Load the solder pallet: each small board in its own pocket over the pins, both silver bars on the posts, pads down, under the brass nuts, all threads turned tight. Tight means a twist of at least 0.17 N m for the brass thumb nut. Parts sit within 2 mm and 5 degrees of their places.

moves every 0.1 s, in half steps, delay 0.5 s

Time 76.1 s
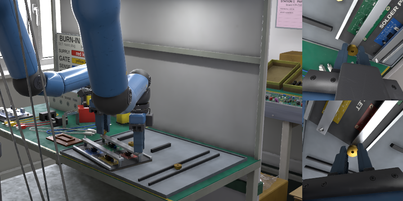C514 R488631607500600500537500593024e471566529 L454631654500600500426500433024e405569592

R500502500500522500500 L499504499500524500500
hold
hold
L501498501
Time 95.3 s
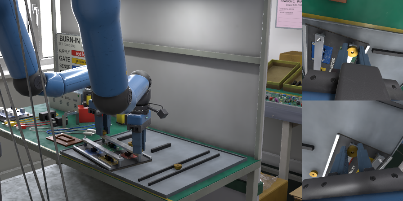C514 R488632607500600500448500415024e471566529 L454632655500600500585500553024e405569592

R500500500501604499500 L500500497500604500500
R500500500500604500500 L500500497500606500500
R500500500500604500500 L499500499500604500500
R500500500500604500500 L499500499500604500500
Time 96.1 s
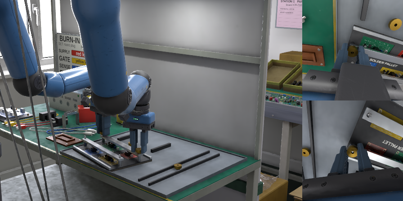C514 R487632606500600500416500555024e471566529 L454632655500600500550500414024e405569592

R500500500500604500500 L499500499500606500500
R500500500500604500500 L499500499500604500500
R500500500500604500500 L499500499500604500500
R500500500500600500500 L500500500500600500500
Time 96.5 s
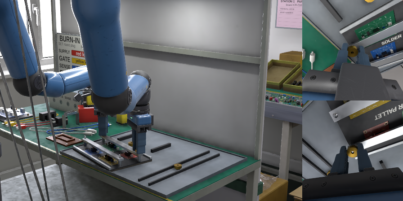C514 R487632607500600500482500598024e471566529 L454633654500600500473500404024e405569592

R501500499500584500500 L500500500500582500500
R500500500500566500500 L500500500500566500500
R500500500500556500500 L500500500500558500500
R500500500500550500500 L500500500500550500500
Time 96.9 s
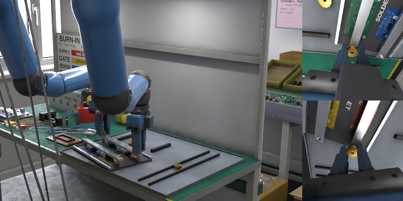C514 R487632607500600500557500582024e471566528 L454633654500600500412500452024e405569592

R500500500500530500500 L500500500501530499500
R500500500500510500500
L500500500500502500500
hold
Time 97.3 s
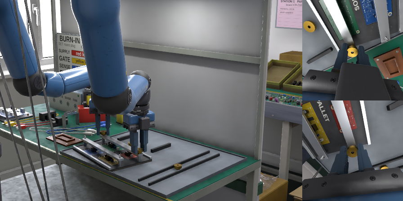C514 R487632607500600500592500540024e471566529 L454633654500600500400500505024e405569592

hold
hold
hold
R501502499
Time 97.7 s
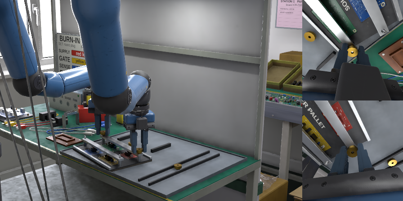C514 R487632607500600500596500527024e471566529 L454633654500600500402500519024e405569592

hold
hold
R501502499500500500510 L500500500500500500510
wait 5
R499498501500476500500 L500498500500474500500
R497498500500432500500 L500498500500432500500
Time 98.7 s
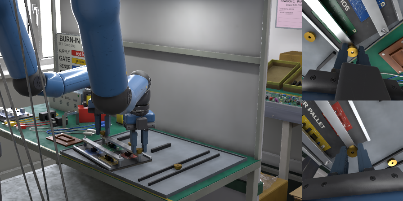C514 R488633607500600500596500527034e471566528 L454633654500600500402500519025e405569592

R499500499500402500500 L500500500500404500500
R501500499500394500500 L500500500500396500500
R500500500500394500500 L500500500500394500500
R500500500500392500500 L500498500500392500500
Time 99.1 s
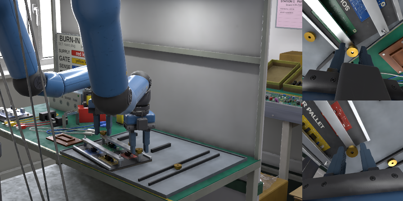C514 R488633607500600500594500534034e471566529 L454633654500600500401500511034e405569592

R500500500500392500500 L499498499500394500500
R500498500500392500500 L499500499500394500500
R500498500500392500500 L500500500500394500500
R500500500500394500500 L500500500500394500500
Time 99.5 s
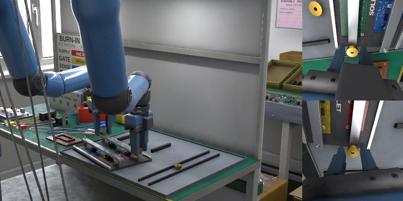C514 R488633607500600500543500590034e471566528 L454633654500600500421500439034e405569592

R500500500500394500500 L500500500500394500500
R500500500500392500500 L500500500500394500500
R500500500500392500500 L500498500500392500500
R500500500500392500500 L500498500499392499500
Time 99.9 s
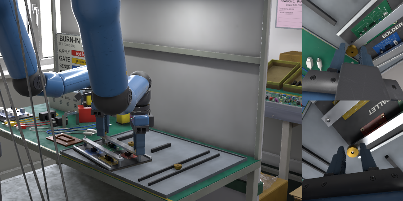C514 R488633607500600500463500593034e471566529 L454633654500600500490500401034e405569591

R499498499500394500500 L500500500499394499500
R499498499500394500500 L500500500500394500500
R500500500500392500500 L500500500500394500500
R500500500501392499500 L501500499500394500500
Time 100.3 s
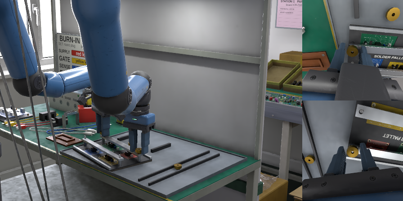C514 R488633607500600500407500536034e471566529 L454633654500600500566500425034e405569592

R501500499501418499485 L499500499500418500485
R500500497500462500500 L499498499500462500500
R500498500500490500500 L500498500500490500500
hold
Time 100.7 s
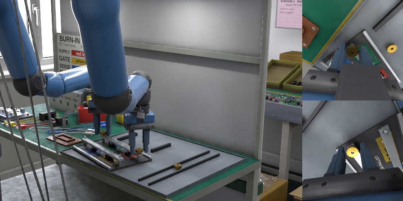C514 R487633607499600500410499456034e471566529 L454633655500600500600500496034e405569592

L500500500
hold
R500500500500500500494
L499500499500500500494
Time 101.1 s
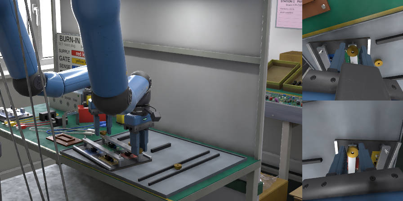C514 R488633606500600500433500426024e471566528 L454633654500600500594500533034e405569592

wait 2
R500500500500546500500 L499500499500546500500
R500500500500592500500 L499500499500592500500
R500500500500606500500 L500500500500606500500
R500500500500606500500 L500500500500606500500
R500500500500608500500 L500500500500606500500
R500500500500608500500 L500500500500606500500
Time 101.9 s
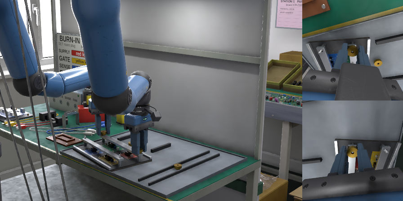C514 R488633606500600500429500429024e471566528 L454633654500600500596500529024e405569592

R500500500500606500500 L500500500500606500500
R500500500500606500500 L500500500500606500500
R500500500500608500500 L500500500500606500500
R500500500500604500500 L500500500500602500500
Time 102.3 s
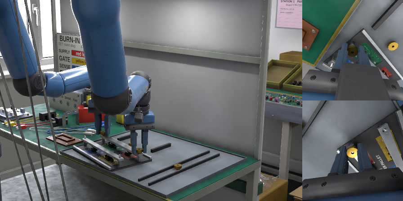C514 R488633606500600500400500502024e471566528 L454633654500600500587500451024e405569592

R500500500500578500500 L500500500500576500500
R500500500500550500500 L500500500500550500500
R500500500500538500500 L500500500500538500500
R500500500500534500500 L500500500500534500500
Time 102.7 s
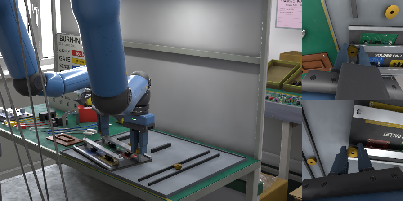C514 R487633607500600500433500574024e471566528 L454633655500600500525500403024e405569592

R500500500500534500500 L500500500500534500500
R500500500500540500500 L500500500500540500500
R500500500500566500500 L500500500500564500500
R501500499500588500500 L500500500500586500500
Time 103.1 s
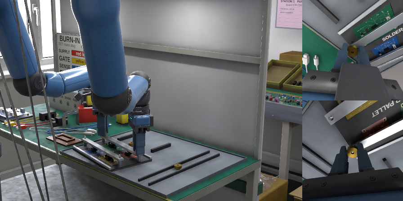C514 R487633607500600500480500598024e471566529 L454633655500600500473500404024e405569592

R501500499500574500500 L500500500500574500500
R501500499500550500500 L499500499500550500500
R501500499500538500500 L499500499500538500500
R501500499500534500500 L499500499500534500500
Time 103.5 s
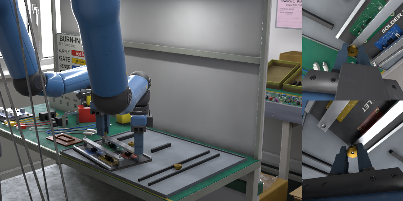C514 R487633607500600500521500598024e471566529 L454633655500600500438500422024e405569592

R501500499500534500500 L499500499500534500500
R501500499500536500500 L499500499500536500500
R501500499500544500500 L499500499500542500500
R501500499500550500500 L499500499500550500500
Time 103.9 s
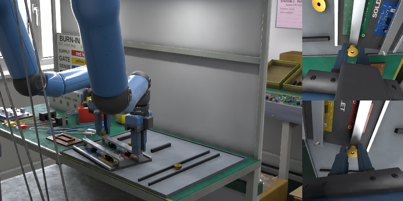C514 R487633607500600500558500581024e471566529 L454633655500600500412500453024e405569592

R501500499500554500500 L499500499500554500500
R501500499500550500500 L499500499500550500500
R501500499500532500500 L499500499500532500500
hold
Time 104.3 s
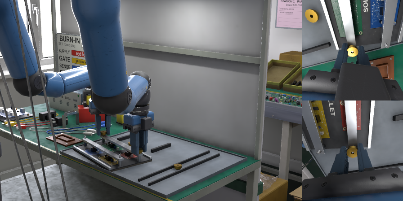C514 R487633607500600500579500562024e471566529 L454633655500600500402500480024e405569592

hold
R501500499500498500510 L499500499500498500510
hold
hold
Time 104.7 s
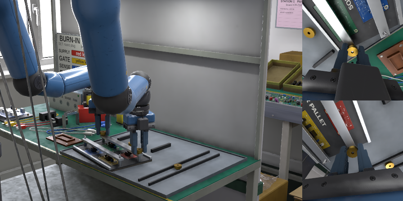C514 R487633607500600500596500529024e471566529 L454633655500600500401500517024e405569592

hold
hold
hold
hold
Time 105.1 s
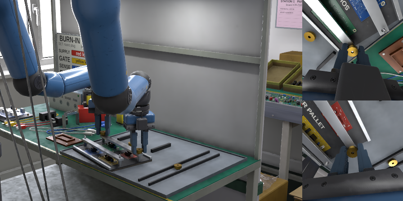C514 R488633607500600500596500526025e471566529 L454633655500600500402500519024e405569592

hold
R499498499500494500500 L501498501500494500500
R500498500500458500500 L503500500500458500500
R500500500500418500500 L501500499500418500500
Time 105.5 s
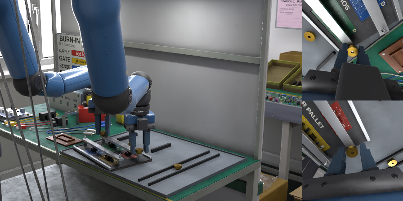C514 R488633607500600500596500527034e471566529 L454633654500600500402500519030e405569592

R500500500500400500500 L500500500500400500500
R500500500500398500500 L500498500500398500500
R500498500500398500500 L500498500500398500500
R500498500500398500500 L499500499500398500500
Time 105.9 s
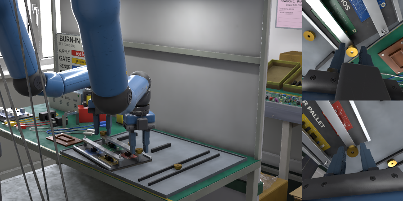C514 R488633606500600500592500540034e471566529 L454633654500600500400500505034e405569592

R499500499500396500500 L500500500500398500500
R500500500500396500500 L500498500500398500500
R500500500500398500500 L500498500500398500500
R500498500500398500500 L500500500500396500500
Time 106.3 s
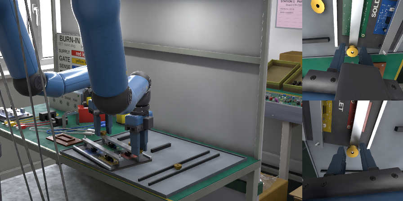C514 R488633607500600500538500592034e471566529 L454633654500600500425500434034e405569592

R500498500500398500500 L500500500500398500500
R500500500500398500500 L500498500500398500500
R500500500500398500500 L500498500500398500500
R500498500500396500500 L500500500500398500500
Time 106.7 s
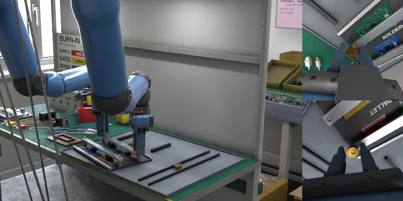C514 R488633607500600500461500592034e471566529 L454633654500600500493500400034e405569592

R500498500500396500500 L500500500500398500500
R500500500500406500485 L500498500500404500485
R499500499500442500500 L499498499500440500500
R499498499500480500500
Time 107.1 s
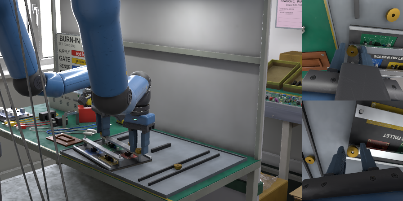C514 R488633607500600500404500528034e471566528 L454633654500600500573500431034e405569592

hold
R500500500
R500500500499500499500 L500500500
R500500500499500499494
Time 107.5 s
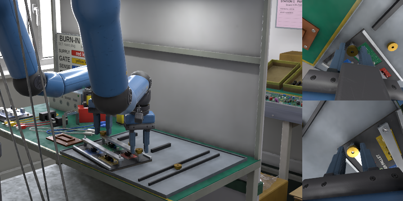C514 R488633607500600500403500475034e471566528 L454632654500600500598500479034e405569592

R500500500500500500500 L500500500500500500494
hold
hold
R500500500500544500500 L500500500500542500500
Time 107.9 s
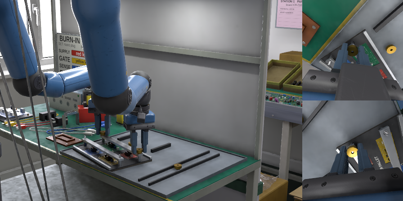C514 R488633607500600500404500473024e471566529 L454633654500600500598500480024e405569592

R500500500500586500500 L500500500500586500500
R500500500500600500500 L500500500500600500500
R500500500500602500500 L500500500500600500500
R500500500500602500500 L500500500500602500500
R500500500500600500500 L500500500500602500500
R500500500500600500500 L501500499500602500500
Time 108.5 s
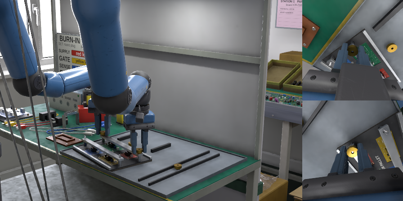C514 R488633607500600500400500496024e471566529 L454633654500600500591500459024e405569592

R500500500500602500500 L501500499500602500500
R500500500500602500500 L501500499500600500500
R500500500500602500500 L501500499500600500500
R500500500500602500500 L501500499500602500500
